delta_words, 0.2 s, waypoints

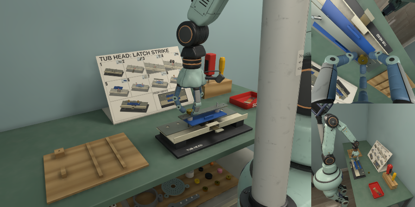R 107 309 668, -1 100 0, -70 0 -71, 32, tips 0 -25 146, 21 12 146, -20 12 146. Base. Camera 422, -2 39 92, 100 4 0

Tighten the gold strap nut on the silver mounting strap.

R right 0 ccw 30 close 1t500500500i500500500m501500500
